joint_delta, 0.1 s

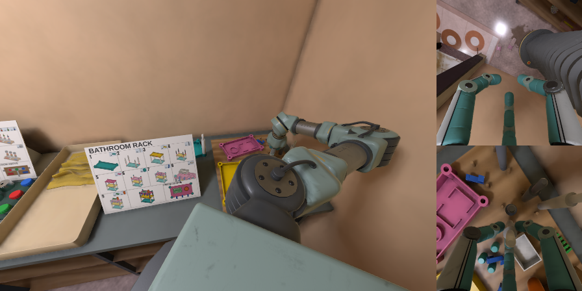R joints 100 134 -116 99 -141 74 -13, 14 -750 99, -2 -36 -93, -85 50 -18, 21, tips 0 -17 147, 17 10 147, -16 9 147. L joints 110 73 -81 135 -114 132 -72, 299 324 361, 0 0 -100, 0 -100 0, 34, tips 0 25 146, 21 -12 147, -21 -12 147. Torso joints 488. Base. Head -67 43. Camera 54 -77 679, 29 -68 -68, -92 -39 0

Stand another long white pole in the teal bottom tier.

R500500500500500500500484t500504498i494497497m506496497 Lt500500500i500500500m500500500 B500500500
